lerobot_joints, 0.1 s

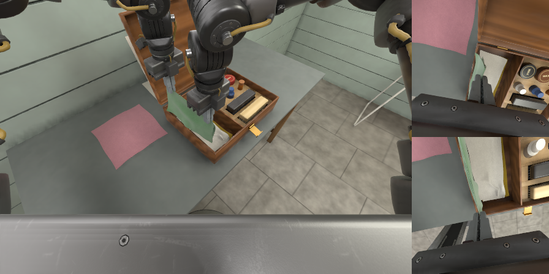R joints 118 2 -103 109 -69 22 154, 428 -7 212, 0 0 -100, 70 -72 0, 2. L joints 117 11 -117 88 -70 28 -151, 564 124 212, 0 0 -100, 70 -72 0, 2. Torso joints 701. Base. Head 0 57. Camera 120 0 583, 54 0 -84, 0 -100 0
{"right_j1.pos": 117.7, "right_j2.pos": 1.7, "right_j3.pos": -103.1, "right_j4.pos": 108.7, "right_j5.pos": -69.4, "right_j6.pos": 22.3, "right_j7.pos": 153.7, "right_grip.pos": 2, "left_j1.pos": 117.4, "left_j2.pos": 11.3, "left_j3.pos": -117.4, "left_j4.pos": 87.8, "left_j5.pos": -69.6, "left_j6.pos": 27.8, "left_j7.pos": -150.9, "left_grip.pos": 2, "t1.pos": 701.0, "forward.pos": 0.0, "left.pos": 0.0, "turn_left.pos": 0.0, "pan.pos": 0.0, "tilt.pos": 57.2}

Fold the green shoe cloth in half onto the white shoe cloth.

{"right_j1.pos": 115.6, "right_j2.pos": 1.7, "right_j3.pos": -104.2, "right_j4.pos": 109.0, "right_j5.pos": -68.9, "right_j6.pos": 19.8, "right_j7.pos": 154.0, "right_grip.pos": 0, "left_j1.pos": 115.4, "left_j2.pos": 11.0, "left_j3.pos": -117.9, "left_j4.pos": 87.6, "left_j5.pos": -68.4, "left_j6.pos": 25.8, "left_j7.pos": -150.5, "left_grip.pos": 1, "t1.pos": 701.0, "forward.pos": 0.0, "left.pos": 0.0, "turn_left.pos": 0.0, "pan.pos": 0.0, "tilt.pos": 57.2}
